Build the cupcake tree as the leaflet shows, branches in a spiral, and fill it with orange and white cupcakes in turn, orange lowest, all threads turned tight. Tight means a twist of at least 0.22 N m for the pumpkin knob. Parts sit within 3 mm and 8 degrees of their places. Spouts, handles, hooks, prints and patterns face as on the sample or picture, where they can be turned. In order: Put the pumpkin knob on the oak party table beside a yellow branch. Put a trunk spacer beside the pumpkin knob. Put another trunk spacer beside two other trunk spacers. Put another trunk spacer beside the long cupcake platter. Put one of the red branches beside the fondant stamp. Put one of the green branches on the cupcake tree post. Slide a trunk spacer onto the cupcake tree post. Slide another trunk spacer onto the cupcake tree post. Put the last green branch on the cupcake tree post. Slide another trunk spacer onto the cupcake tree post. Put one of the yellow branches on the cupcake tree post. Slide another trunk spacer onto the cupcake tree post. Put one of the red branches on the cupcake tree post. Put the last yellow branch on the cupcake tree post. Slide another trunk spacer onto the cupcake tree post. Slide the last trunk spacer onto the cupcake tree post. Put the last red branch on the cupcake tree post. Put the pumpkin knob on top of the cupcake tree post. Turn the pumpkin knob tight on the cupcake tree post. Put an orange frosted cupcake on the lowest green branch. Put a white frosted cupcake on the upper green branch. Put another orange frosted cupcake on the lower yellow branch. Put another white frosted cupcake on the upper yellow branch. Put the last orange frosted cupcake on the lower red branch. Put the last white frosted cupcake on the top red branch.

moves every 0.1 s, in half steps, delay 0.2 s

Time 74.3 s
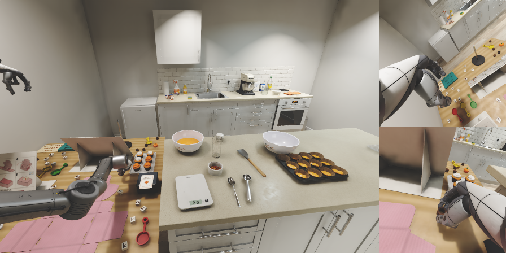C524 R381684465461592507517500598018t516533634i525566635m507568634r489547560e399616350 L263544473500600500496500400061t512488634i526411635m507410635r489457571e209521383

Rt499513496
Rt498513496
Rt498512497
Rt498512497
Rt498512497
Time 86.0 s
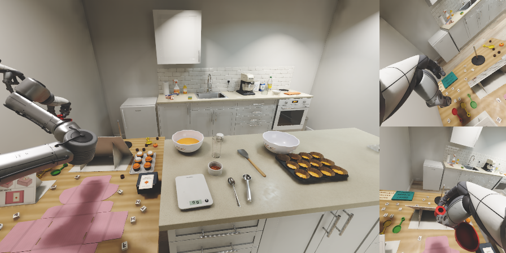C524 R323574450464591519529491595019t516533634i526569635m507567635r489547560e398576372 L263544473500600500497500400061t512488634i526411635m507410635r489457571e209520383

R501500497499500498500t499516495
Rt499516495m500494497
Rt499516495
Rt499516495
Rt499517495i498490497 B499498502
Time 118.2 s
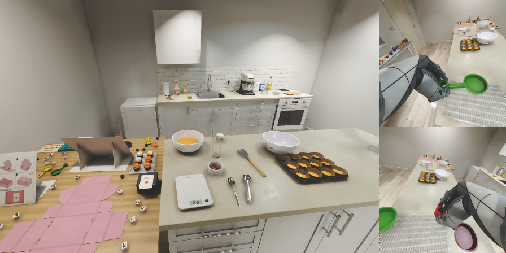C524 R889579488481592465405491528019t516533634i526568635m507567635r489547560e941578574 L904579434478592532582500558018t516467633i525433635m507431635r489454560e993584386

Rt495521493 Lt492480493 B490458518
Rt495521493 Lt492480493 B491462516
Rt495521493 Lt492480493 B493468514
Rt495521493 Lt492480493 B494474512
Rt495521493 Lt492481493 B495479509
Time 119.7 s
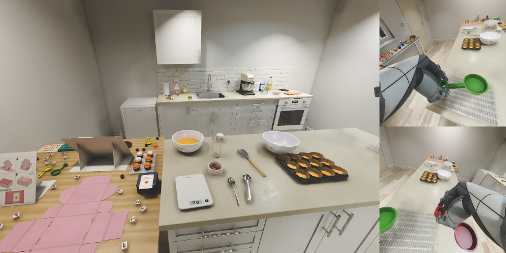C524 R890579507486592463402491516019t516533634i526568635m507567635r489547560e930578601 L911579456474592529574500568018t516467633i525433635m507431635r489454560e999584420

Rt495521493 Lt492481494 B490456518
Rt495521493 Lt492481494 B490452520
Rt495521493 Lt492481494 B489448522
Rt495521493 Lt492480493 B488444524
Rt495521493 Lt492480493 B487441525
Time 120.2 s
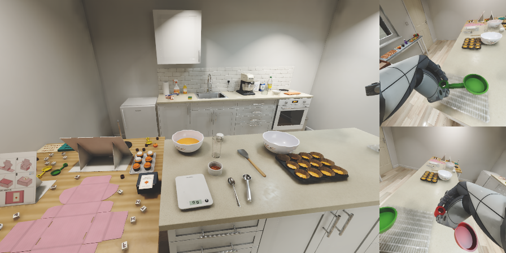C524 R889579519488592462401491509019t516533634i526568635m507567635r489547560e923578614 L913579469472592527569500572018t516467633i525433635m507431635r489454560e999584439

Rt495521493 Lt492480493 B486438526
Rt495521493 Lt492481493 B485434528
Rt495521493 Lt492481493 B485433529
Rt495521493 Lt492481493 B486432529
Rt495521493 Lt492481493 B485430529
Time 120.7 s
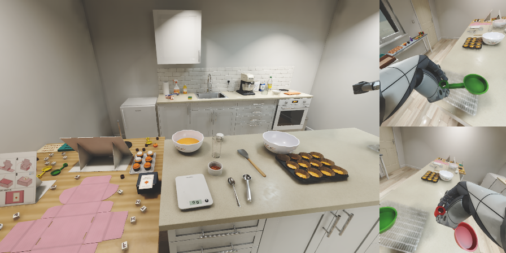C524 R886579535492592461400491500019t516533634i526568635m507567635r489547560e911578633 L915579487469592524562500579018t516467633i525433635m507431635r489454560e999584467

Rt495521493 Lt492481494 B485429530
Rt495521493 Lt492481494 B485429530
Rt495521493 Lt492481494 B485430529
Rt495521493 Lt492481493 B485431529
Rt495521493 Lt492480493 B485433528
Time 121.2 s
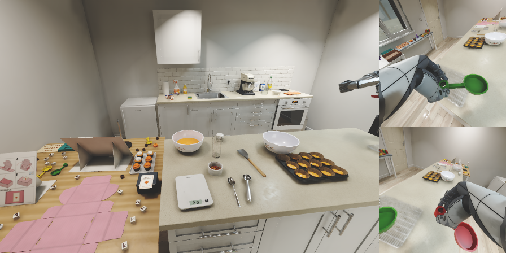C524 R881579551496592461401491489019t516533634i526568635m507567635r489547560e894578653 L915579507467592521553500585018t516467633i525433635m507431635r489454560e999584500

Rt495521493 Lt492481493 B486435528
Rt495521493 Lt492481493 B487438526
Rt495521493 Lt492481494 B487440525
Rt495521493 Lt492481494 B487444523
Rt495521493 Lt492481494 B489449522
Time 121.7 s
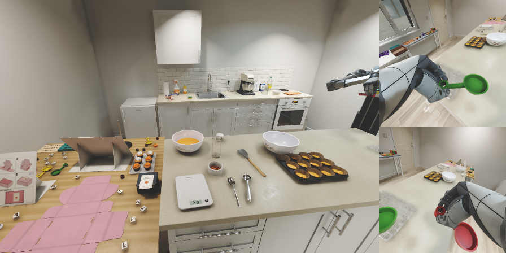C524 R874579570501592460403491478019t516533634i526568635m507567635r489547560e876578671 L913579530465592517543500590018t516467633i525433635m507431635r489454560e999584532

Rt495521493 Lt492481493 B490453520
Rt495521493 Lt492481493 B490457518
Rt495521493 Lt492481493 B491463516
Rt495521493 Lt492481494 B493468514
Rt495521493 Lt492481494 B494473511
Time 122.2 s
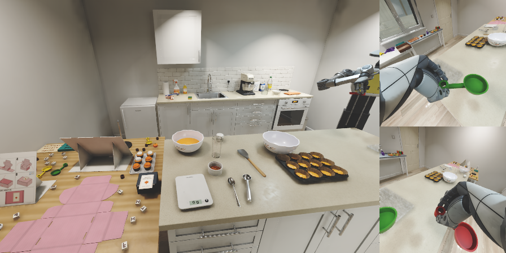C524 R867579582504592461405491470019t516533634i526568635m507567635r489547560e862578683 L909579546464592514535500594018t516467633i525433635m507431635r489454560e999584556

Rt495521493 Lt492481494 B495479509
Rt495521493 Lt492481493 B496485507
Rt495521493 Lt492481493 B498491504
Rt495521493 Lt492481493
Rt495521493 Lt492481494 B500498500
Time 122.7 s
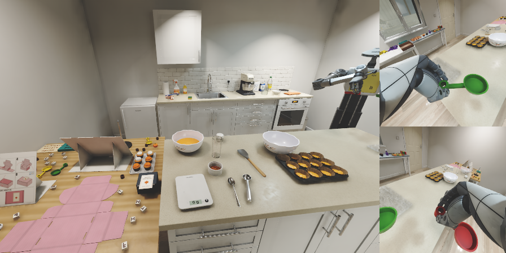C524 R863579588506592461406491466019t516533634i526568635m507567635r489547560e854578688 L907579553463592512531500595018t516467633i525433635m507431635r489454560e999584567

Rt495521493 Lt492481494 B501495501
Rt495521493 Lt492481494 B501491503
Rt495521493 Lt492481493 B502488503
Rt495521493 Lt492481493 B502485504
Rt495521493 Lt492481493 B502481505
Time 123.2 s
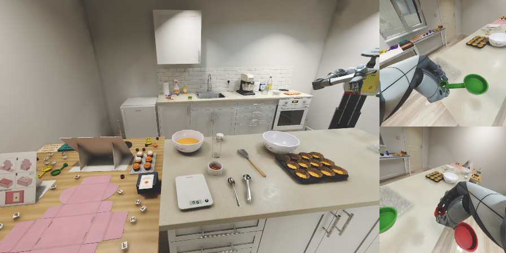C524 R863579588506592461407491465019t516533634i526568635m507567635r489547560e852578689 L907579553463592512531500595018t516467633i525433635m507431635r489454560e999584569

Rt495521493 Lt492481494 B503478506
Rt495521493 Lt492481494 B504475506
Rt495521493 Lt492481494 B504472507
Rt495521493 Lt492481493 B504469508
Rt495521493 Lt492481493 B505466509
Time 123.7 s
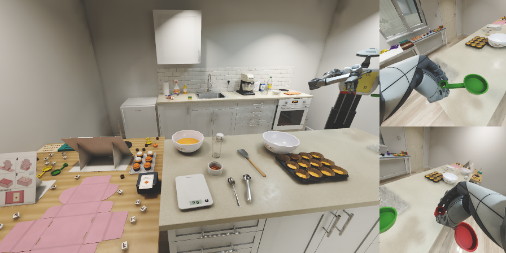C524 R856579591506592461407491464019t516533634i526568635m507567635r489547560e843578692 L900579558462592511529500596018t516467633i525433635m507431635r489454560e999584575

Rt495521493 Lt492481493 B505462509
Rt495521493 Lt492481494 B505459510
Rt495521493 Lt492481494 B506457511
Rt495521493 Lt492481494 B507455512
Rt495521493 Lt492481494 B507452512
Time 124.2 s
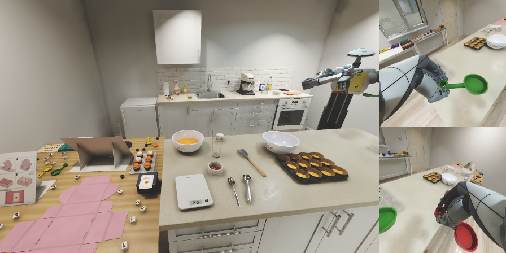C524 R842579596508592461409491460019t516533634i526568635m507567635r489547560e827578696 L888579564462592510526500597018t516467633i525433635m507431635r489454560e987584585

Rt495521493 Lt492481493 B507449513
Rt495521493 Lt492481493 B508446514
Rt495521493 Lt492481493 B508444514
Rt495521493 Lt492481494 B508442514
Rt495521493 Lt492481494 B509440515
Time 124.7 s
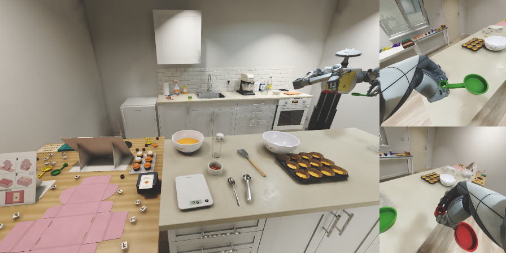C524 R824579602510592462411491456019t516533634i526568635m507567635r489547560e804578701 L871579573462592508521500598018t516467633i525433635m507431635r489454560e969584598

Rt495521493 Lt492481494 B509439516
Rt495521493 Lt492481494 B509436517
Rt495521493 Lt492481493 B510435517
Rt495521493 Lt492481493 B510433517
Rt495521493 Lt492481493 B510431517
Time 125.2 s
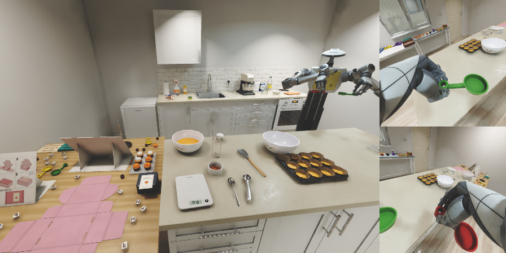C524 R804579608512592462413491451019t516533634i526568635m507567635r489547560e775578706 L852579581461592506516500599018t516467633i525433635m507431635r489454560e947584613

Rt495521493 Lt492481494 B510430518
Rt495521493 Lt492481494 B510429518
Rt495521493 Lt492481494 B511428518
Rt495521493 Lt492481494 B511427519
Rt495521493 Lt492481493 B511427519
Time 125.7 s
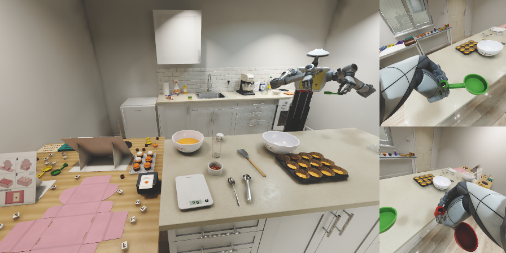C524 R775579614514592463417491445019t516533634i526568635m507567635r489547560e742578710 L825579591461592503508500600018t516467633i525433635m507431635r489454560e920584628

Rt495521493 Lt492481493 B511426519
Rt495521493 Lt492481493 B511426519
Rt495521493 Lt492481494 B511426519
Rt495521493 Lt492481494 B511425519
Rt495521493 Lt492481494 B511426519
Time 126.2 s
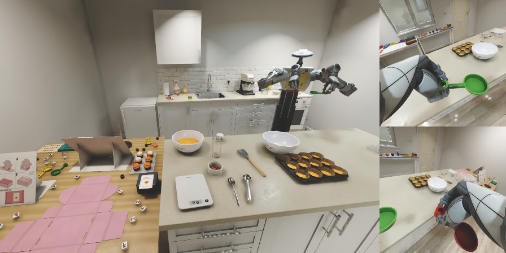C524 R747579618517592464421491439019t516533634i526568635m507567635r489547560e707578711 L798579598461592500501500600018t516467633i525433635m507431635r489454560e890584643

Rt495521493 Lt492481494 B511426519
Rt495521493 Lt492481493 B511426518
Rt495521493 Lt492481493i499508497 B511426519
Rt495521493 Lt492481493 B511428519
Rt495521493 Lt492481494 B510428518
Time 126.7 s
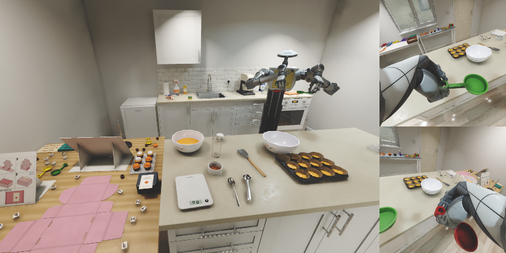C524 R718579620520592466426491433019t516533634i526568635m507567635r489547560e671578710 L771579604461592498494500600018t516467633i525433635m507431635r489454560e859584655

Rt495521493 Lt492481494 B510429518
Rt495521493 Lt492481494 B510430518
Rt495521493 Lt492481494 B510432517
Rt495521493 Lt492481494 B510433517
Rt495521493 Lt492481494 B510434517
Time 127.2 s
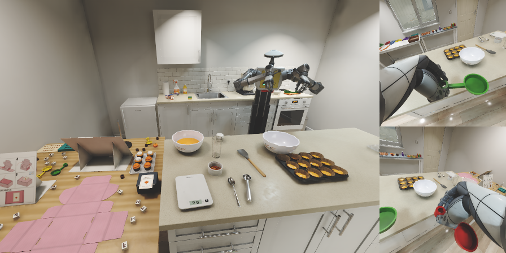C524 R690579620522592467431491428019t516533634i526568635m507567635r489547560e637578706 L744579608461592495487500599018t516467633i526434635m507431635r489454560e828584665

Rt495521493 Lt492481493 B510437516
Rt495521493 Lt492481493 B509439516
Rt495521493 Lt492481493 B508440515
Rt495521493 Lt492481494 B508442515
Rt495521493 Lt492481494 B508444514
